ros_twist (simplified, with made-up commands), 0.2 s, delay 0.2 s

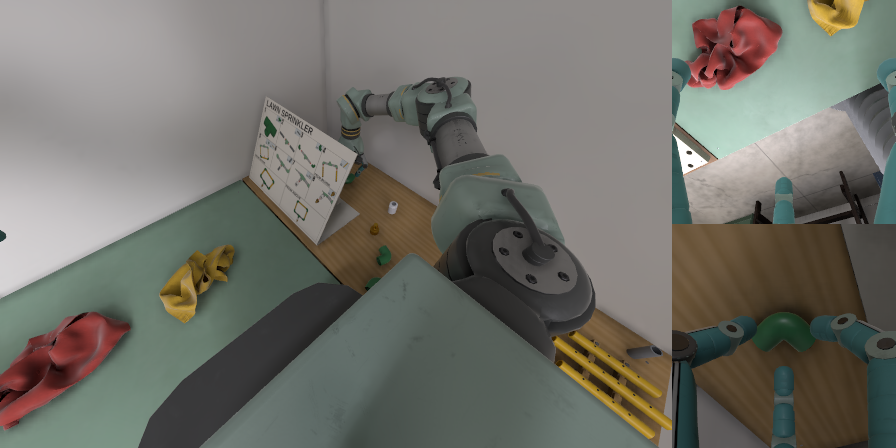R 541 -515 56, 0 0 -100, 83 55 0, 48, tips 0 -32 146, 28 16 147, -28 16 147. L 485 253 368, 0 0 -100, 0 -100 0, 142, tips 0 82 147, 71 -41 147, -71 -41 147. Base. Head -41 53. Camera 82 -50 599, 45 -40 -80, -66 -75 0

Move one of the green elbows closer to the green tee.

right_twist: {linear: {x: 0.003, y: -0.001, z: -0.053}, angular: {x: 0.01, y: -0.02, z: -0.01}}
right_gripper: {position: 0.048}
right_thumb: {thumb_x: 0.000, thumb_y: 0.000, thumb_z: 0.000}
right_index: {index_x: 0.000, index_y: 0.000, index_z: 0.000}
right_middle: {middle_x: 0.000, middle_y: 0.000, middle_z: 0.000}
left_twist: {linear: {x: 0.000, y: 0.000, z: 0.000}, angular: {x: 0.00, y: 0.00, z: 0.00}}
left_gripper: {position: 0.142}
left_thumb: {thumb_x: 0.000, thumb_y: 0.000, thumb_z: 0.000}
left_index: {index_x: 0.000, index_y: 0.000, index_z: 0.000}
left_middle: {middle_x: 0.000, middle_y: 0.000, middle_z: 0.000}
cmd_vel: {linear: {x: 0.000, y: 0.000}, angular: {z: 0.00}}
head: {pan: 0.00, tilt: 0.00}
